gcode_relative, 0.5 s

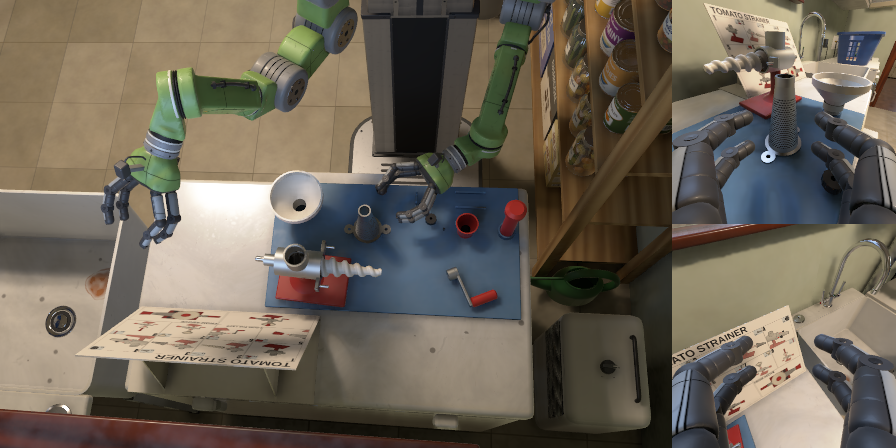R 572 -483 408, 71 -41 -57, -50 -87 0, 64, tips 18 -40 147, 18 40 146, -18 40 146, -18 -40 146. L 384 -48 87, 57 -80 -17, -82 -58 0, 64, tips 18 40 146, 18 -40 146, -18 -41 146, -18 40 147. Base. Camera 916 -2 1424, -33 -12 -94, -7 99 -10

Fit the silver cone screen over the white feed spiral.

T1 G91 G1 X0.0 Y0.0 Z0.0 A0.0 B0.0 C0.0 S64.5
T2 G91 G1 X8.5 Y-12.0 Z-2.6 A0.3 B0.5 C0.5 S64.5
